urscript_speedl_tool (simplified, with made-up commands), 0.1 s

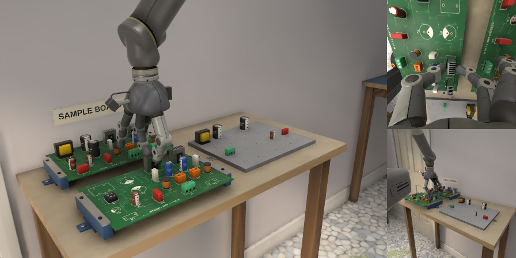R -109 333 760, 2 100 -2, -61 2 79, 22, tips 0 -24 175, 30 106 170, 0 21 178, -30 106 171. Base. Camera 404, -1 34 94, 100 2 0

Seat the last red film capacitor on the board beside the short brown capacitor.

speedl(in_tool([-0.129, -0.007, -0.079, 0.00, 0.00, 0.00]), a=5)
rq_move(215)
set_thumb([0.000, 0.000, 0.000])
set_index([0.000, 0.043, -0.033])
set_middle([0.000, 0.000, 0.000])
set_ring([0.000, 0.035, -0.026])
set_base([0.000, 0.000, 0.00])
